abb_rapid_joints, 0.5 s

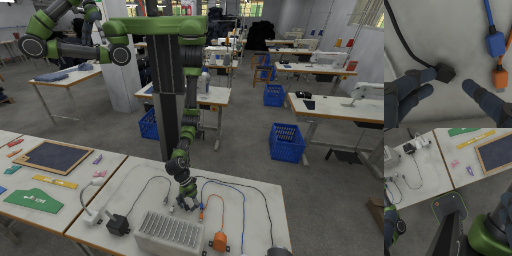R joints 47 96 141 -48 104 36, 239 -232 1529, 28 -1 -96, -32 -94 -8, 126, tips 0 -75 146, 12 74 147, -12 74 147. L joints 1 9 84 -37 -74 -101, 574 291 836, 14 -3 -99, 30 95 1, 34, tips 0 27 146, 12 -23 147, -12 -26 147. Torso joints 701. Base. Camera 1058 434 1646, -81 -19 -56, -21 98 -2
T_ROB_R: MoveAbsJ [46.9,96.1,141.3,-47.7,104.2,36.5], vmax, fine, tool0;
T_ROB_R: g_MoveTo 126.1;
T_ROB_R: Set_thumb [0.0,-74.8,145.6];
T_ROB_R: Set_index [11.5,73.6,146.7];
T_ROB_R: Set_middle [-11.5,73.6,146.7];
T_ROB_L: MoveAbsJ [1.3,9.0,83.7,-37.3,-74.0,-101.0], vmax, fine, tool0;
T_ROB_L: g_MoveTo 34.0;
T_ROB_L: Set_thumb [0.0,26.7,145.6];
T_ROB_L: Set_index [11.5,-23.0,146.6];
T_ROB_L: Set_middle [-11.5,-25.8,147.0];
Set_torso [701.3];
Set_base [0.0,0.0,0.0];

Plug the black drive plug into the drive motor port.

T_ROB_R: MoveAbsJ [46.9,96.0,141.3,-47.7,104.2,36.4], vmax, fine, tool0;
T_ROB_L: MoveAbsJ [-1.8,10.0,83.2,-42.0,-88.4,-77.5], vmax, fine, tool0;
T_ROB_L: g_MoveTo 35.0;
T_ROB_L: Set_thumb [0.0,27.0,145.3];
T_ROB_L: Set_index [11.5,-25.1,146.6];
T_ROB_L: Set_middle [-11.5,-25.6,147.1];
Set_base [0.0,-0.2,0.0];
